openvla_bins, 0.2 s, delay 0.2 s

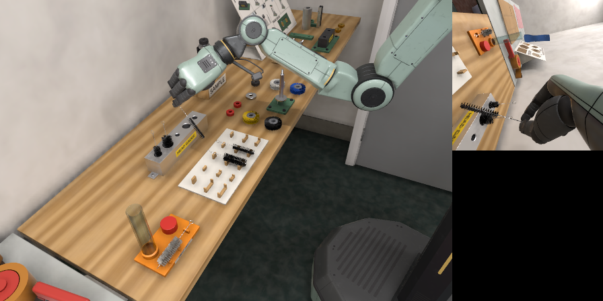R -129 -134 906, -60 42 68, -53 43 -73, 0, tips 20 49 148, 23 64 149, 8 54 75, -14 51 67. Base. Camera 684, -7 -74 -67

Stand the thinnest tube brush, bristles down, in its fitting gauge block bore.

123 123 131 142 111 145 0 128 128 128 128 128 128 128 128 128 128 128 128 128 128 128
